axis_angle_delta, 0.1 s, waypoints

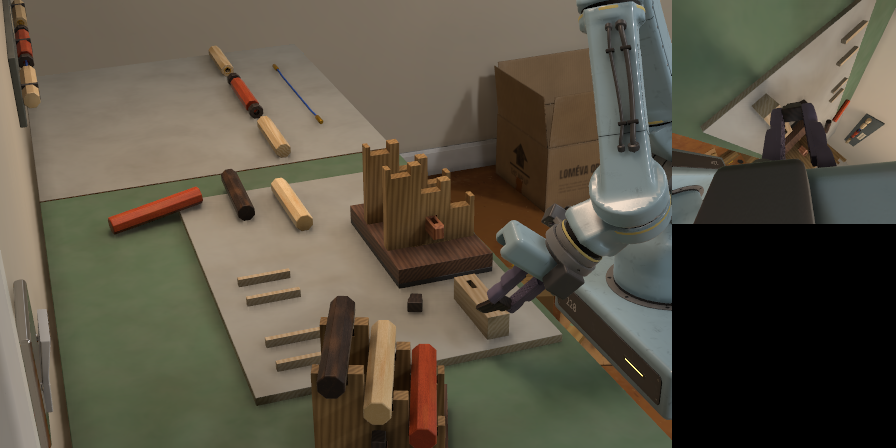R 402 187 82, 58 -32 -75, 78 -2 62, 18. Camera 906 1202 751, -24 -86 -45, -96 29 -4

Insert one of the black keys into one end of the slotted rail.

position: 0.0 -1.6 1.5; rotation: 0.72 -0.12 -0.68 38.3; gripper: 0.0
